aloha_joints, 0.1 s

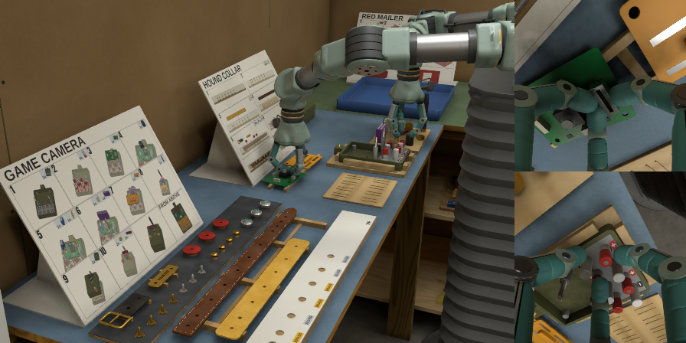R joints 78 23 -91 122 -139 111 126, 373 -55 90, 0 0 -100, -44 90 0, 30, tips 0 -23 147, 20 11 147, -20 11 147. L joints 90 18 -125 60 -90 70 -85, 615 184 13, 0 0 -100, -20 -98 0, 8, tips 0 17 132, 9 -7 130, -4 -6 131. Torso joints 428. Base. Camera 70 1642 663, 37 -85 -38, -92 -40 0
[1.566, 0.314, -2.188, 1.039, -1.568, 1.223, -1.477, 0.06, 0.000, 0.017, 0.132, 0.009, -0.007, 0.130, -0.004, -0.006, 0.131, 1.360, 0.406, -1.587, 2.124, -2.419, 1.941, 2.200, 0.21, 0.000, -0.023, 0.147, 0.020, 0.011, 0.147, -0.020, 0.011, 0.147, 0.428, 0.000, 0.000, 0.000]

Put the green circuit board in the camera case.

[1.565, 0.313, -2.187, 1.037, -1.567, 1.223, -1.479, 0.00, 0.000, 0.007, 0.126, 0.002, -0.002, 0.124, 0.002, 0.006, 0.123, 1.412, 0.461, -1.648, 2.157, -2.361, 1.857, 1.888, 0.22, 0.000, -0.023, 0.147, 0.021, 0.011, 0.147, -0.021, 0.012, 0.147, 0.428, 0.000, 0.000, 0.000]
